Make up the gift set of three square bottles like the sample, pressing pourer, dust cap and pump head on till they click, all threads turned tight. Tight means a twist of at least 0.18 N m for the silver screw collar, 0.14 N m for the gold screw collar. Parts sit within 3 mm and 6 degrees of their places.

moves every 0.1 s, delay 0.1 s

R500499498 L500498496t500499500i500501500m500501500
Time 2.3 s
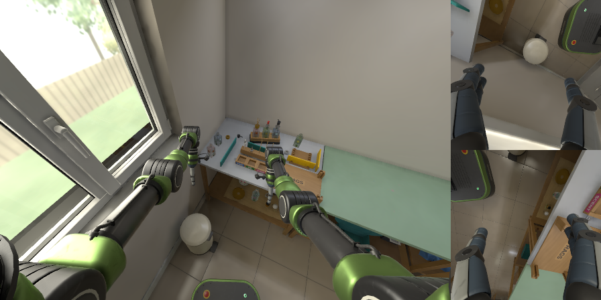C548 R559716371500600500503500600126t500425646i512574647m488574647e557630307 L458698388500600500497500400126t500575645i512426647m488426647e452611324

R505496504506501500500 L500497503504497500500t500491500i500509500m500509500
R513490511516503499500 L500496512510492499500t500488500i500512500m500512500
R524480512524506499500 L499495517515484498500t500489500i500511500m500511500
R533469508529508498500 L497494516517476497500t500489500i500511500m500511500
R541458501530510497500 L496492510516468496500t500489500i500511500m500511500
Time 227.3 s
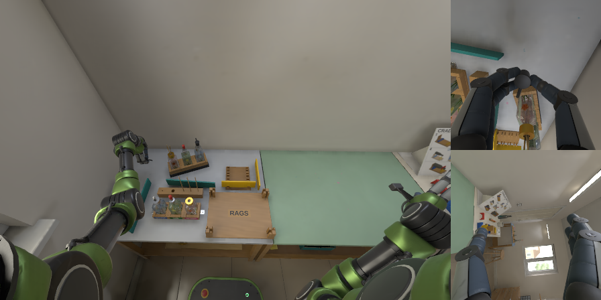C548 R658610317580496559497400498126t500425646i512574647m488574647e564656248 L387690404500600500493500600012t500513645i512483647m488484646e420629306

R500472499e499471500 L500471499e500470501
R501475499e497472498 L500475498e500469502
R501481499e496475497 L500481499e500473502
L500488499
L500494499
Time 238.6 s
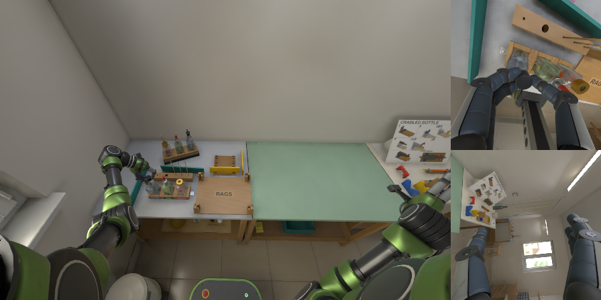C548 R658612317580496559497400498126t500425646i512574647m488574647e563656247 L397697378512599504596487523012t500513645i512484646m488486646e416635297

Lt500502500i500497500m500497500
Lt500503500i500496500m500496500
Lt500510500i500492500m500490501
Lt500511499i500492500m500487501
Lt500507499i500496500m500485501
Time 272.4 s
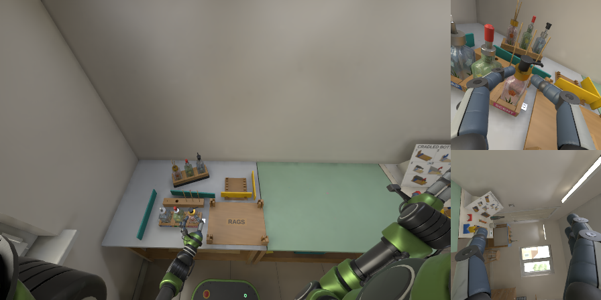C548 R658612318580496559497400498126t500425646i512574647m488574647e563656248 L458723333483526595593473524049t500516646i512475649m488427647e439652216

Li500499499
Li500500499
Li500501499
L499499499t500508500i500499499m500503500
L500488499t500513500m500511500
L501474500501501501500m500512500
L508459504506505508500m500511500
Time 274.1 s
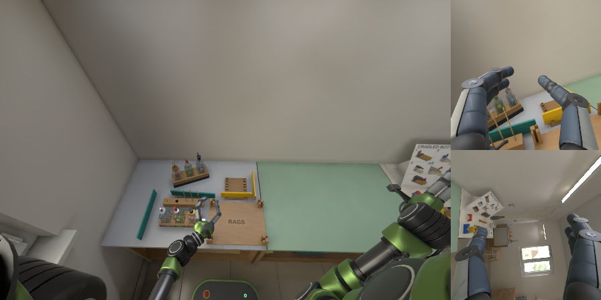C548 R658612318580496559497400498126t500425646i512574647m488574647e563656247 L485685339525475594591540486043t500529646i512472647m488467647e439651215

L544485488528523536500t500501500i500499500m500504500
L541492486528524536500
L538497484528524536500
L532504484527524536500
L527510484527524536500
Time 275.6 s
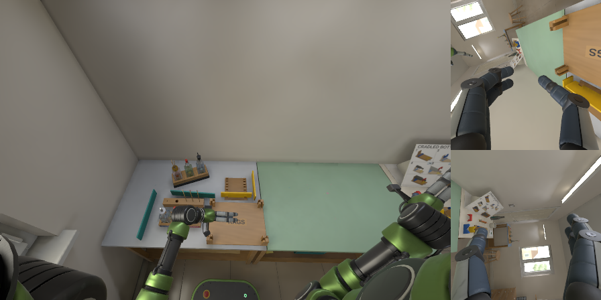C548 R658612318580496559497400498126t500425646i512574647m488574647e563656247 L506699326594535505466584542040t500529645i512472646m488472647e442656232

L444518518515520544500
L438513521514518545500
L434506523512516545500
L432500524511514544500
L432495524508512542500
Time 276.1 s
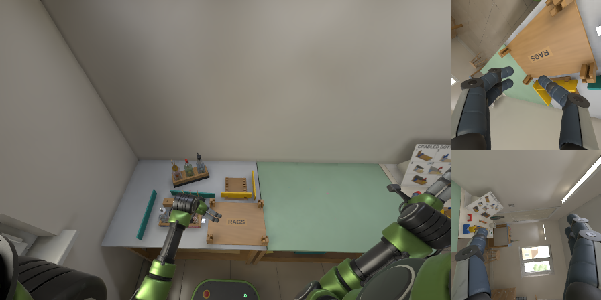C548 R658612318580496559497400498126t500425646i512574647m488574647e563656247 L484707333558581495443545569040t500529645i512472646m488472647e444656239

L434491523507510540500
L442493519505507535500
L452498516504505529500
L466508510503503520500
L479517506502502513500
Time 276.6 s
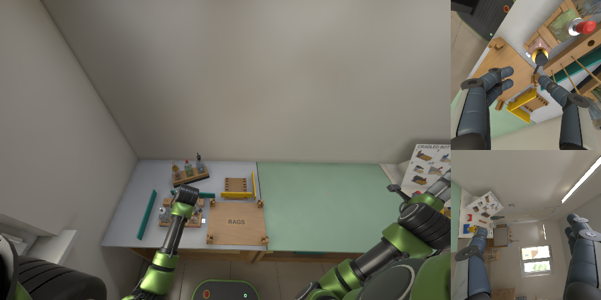C548 R658612317580496559497400498126t500425646i512574647m488574647e563656247 L461706341515599498439510579040t500529645i512472646m488472647e445657244

L490517502
hold
hold
hold
hold
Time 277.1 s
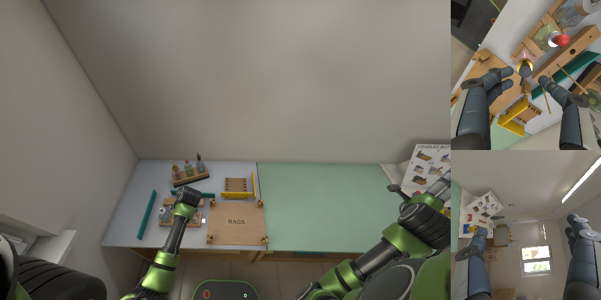C548 R658612317580496559497400498126t500425646i512574647m488574647e563656247 L454711343500600500440500580040t500529645i512472646m488472647e445657245

L499507499
L498515499
L498520499
L499520499
L499518500
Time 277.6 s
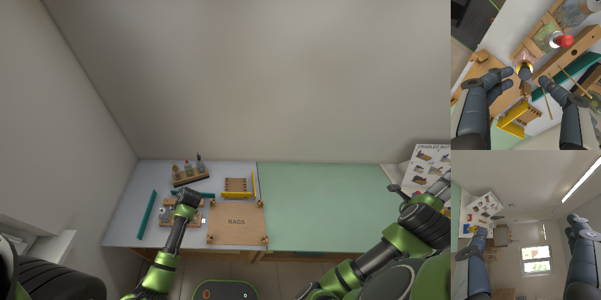C548 R658612317580496559497400498126t500425646i512574647m488574647e562656247 L454713343500600500440500580040t500529645i512472646m488472647e445657245

L500516499
L500511499
hold
L499502499
hold
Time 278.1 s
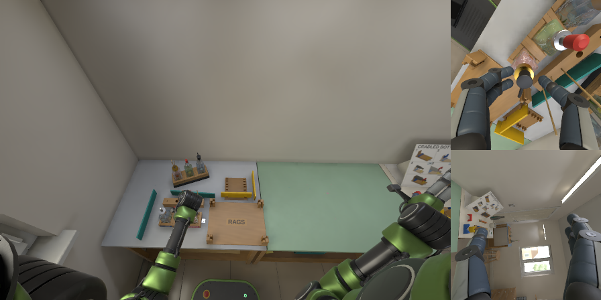C548 R658612317580496559497400498126t500425646i512574647m488574647e563656247 L454720343500600500440500580040t500529645i512472646m488472647e445657245

hold
hold
Lt500496500i500504500m500504500
Lt500495500i500505500m500505500
Lt500495500m500505500
Lt500495500i500505500m500505500
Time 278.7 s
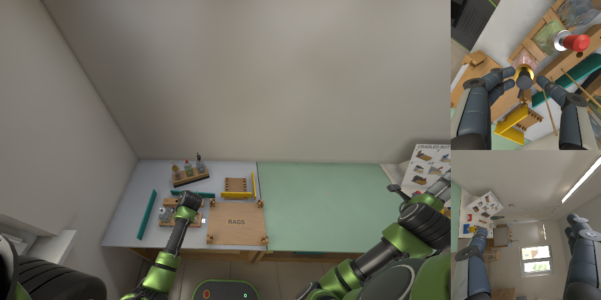C548 R658612317580496559497400498126t500425646i512574647m488574647e563656247 L454720343500600500440500580033t500526645i512475646m488476647e445657245

Lt500495500i500505500m500505500
Lt500495500i500505500m500505500
Lt500495500i500505500m500505500
Lt500495500i500505500m500505500
Lt500495500i500505500m500505500
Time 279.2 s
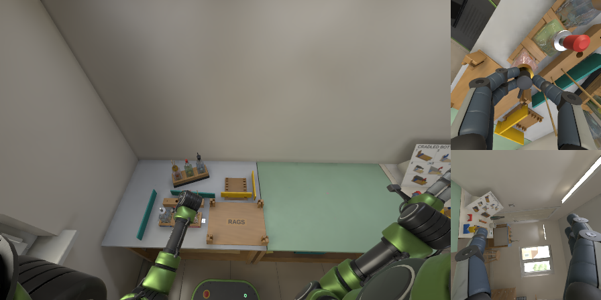C548 R658612317580496559497400498126t500425646i512574647m488574647e563656247 L454720343500600500440500580020t500519645i512482646m488482647e445657245

Lt500498500i500505500m500502500
Lt500501500i500505500m500500499
Lt500496498i500502499m500504498
Lt500490496i500504497m500508497
Lt500489496i500505498m500508498
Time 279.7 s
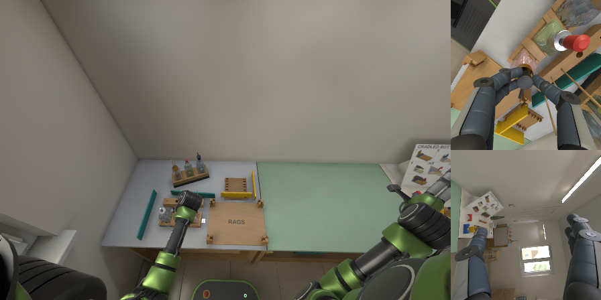C548 R658612318580496559497400498126t500425646i512574647m488574647e562656247 L454720343500600500440500580014t500517645i512486647m488484646e445657245

L500497500i500506498
L499486499500497500500
L497473499500491500500m500509497
L493466499500480499500i500507497
L489466499500468499500
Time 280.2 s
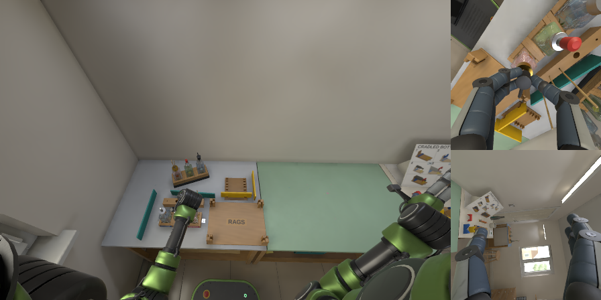C548 R658612317580496559497400498126t500425646i512574647m488574647e563656247 L453716343500600500436500577013t500515645i512486646m488484647e445657245

L486472499500459499500t500491496i500508497m500510496
L485478500500454500500t500489496i500508497m500511496
L484483500499452500500t500488496i500509497
L484486500499451500500m500511496
L485489500499453500500
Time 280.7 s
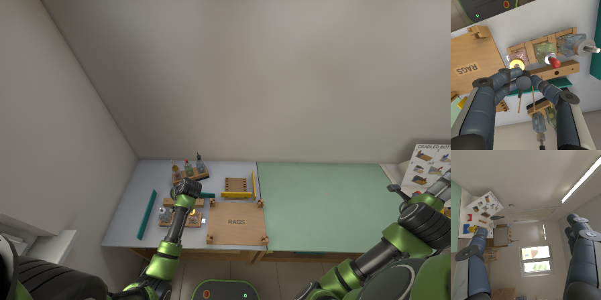C548 R658612318580496559497400498126t500425646i512574647m488574647e562656247 L448706343501600500405501532012t500514645i512486646m488485647e447656252

L486491501500456500500
L486494505502461500500
L486495512505465499500
L483497525511464498500
L480498536516462496500
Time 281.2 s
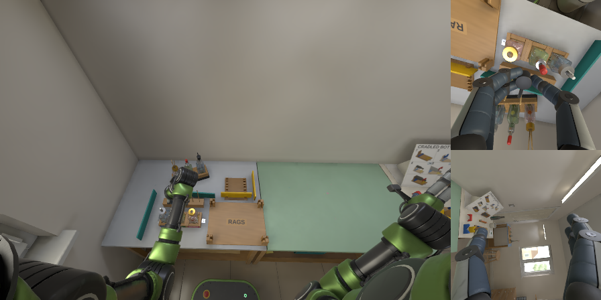C548 R658612317580496559497400498126t500425646i512574647m488574647e562656247 L443703346501600504403502477012t500514645i512486646m488485647e447655261

L477499542519459494500
L477499541520458492500
L477499536520456490500
L479499531518456489500
L480500526516455487500
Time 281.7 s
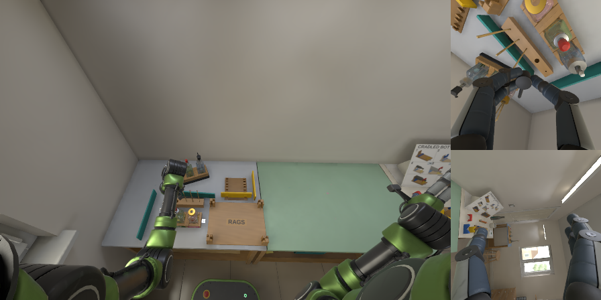C548 R658612317580496559497400498126t500425646i512574647m488574647e563656247 L435703361501596529430522432012t500514645i512486646m488485647e446653270

L481500521514455486500
L483500516512454484500
L484500512510454484500
L485500507507454483500
L486500502505454483500
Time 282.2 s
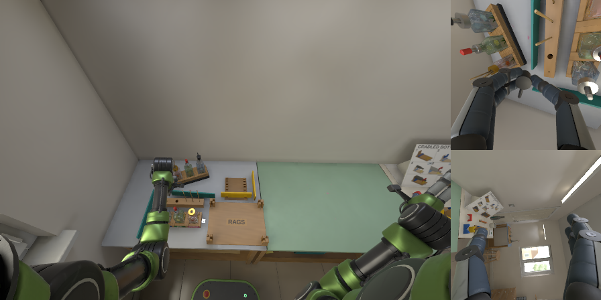C548 R658612317580496559497400498126t500425646i512574647m488574647e563656247 L428703370496589545486544411012t500514645i512486646m488485647e442652274

L487500497502454482500
L487500493500454482500
L487500488498454482500
L488500484495455482500
L489500480493455482500
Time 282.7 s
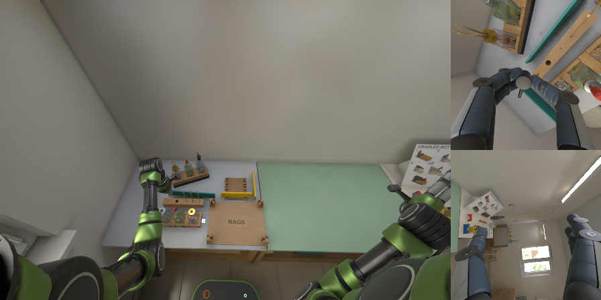C548 R658612317580496559497400498126t500425646i512574647m488574647e563656247 L423704368490590542550541424012t500514645i512486646m488485647e439652274

L489499475491455482500
L490499470488455483500
L490499465486456484500
L491499460484457485500
L491500457483459487500
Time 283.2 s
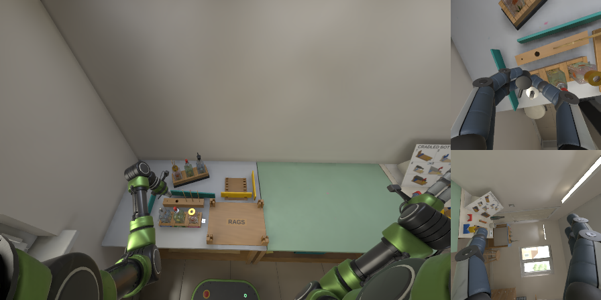C548 R658612317580496559497400498126t500425646i512574647m488574647e563656247 L419704359491596525589519459012t500514645i512486646m488485647e436653271

L492500460483463490500
L494500466486468493500
L495500477490474496500
L495500487495479498500
L496501494498486499500
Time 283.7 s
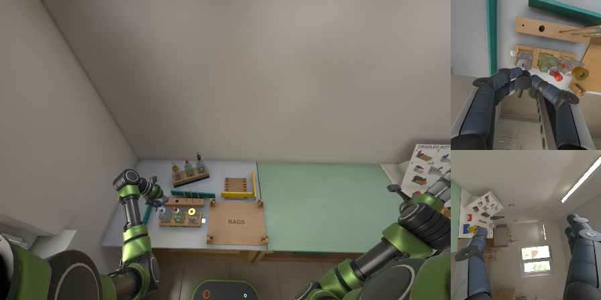C548 R658612317580496559497400498126t500425646i512574647m488574647e563656247 L417704344498600501600502507012t500514645i512486646m488485647e436654265

hold
hold
hold
hold
L499507500499501501500
L499514501498502502500
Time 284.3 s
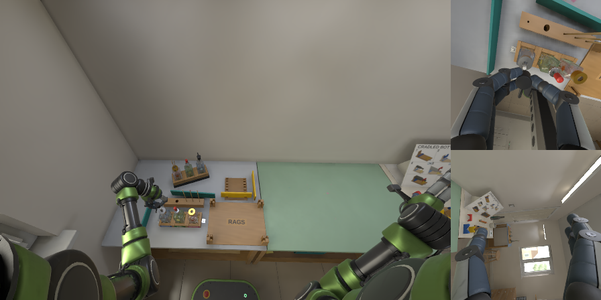C548 R658612317580496559497400498126t500425646i512574647m488574647e563656247 L416704343498600500599502516012t500514645i512486646m488485647e437655263

L499520501498502503500
L499520501
L500515499499501502500
L500508499
hold
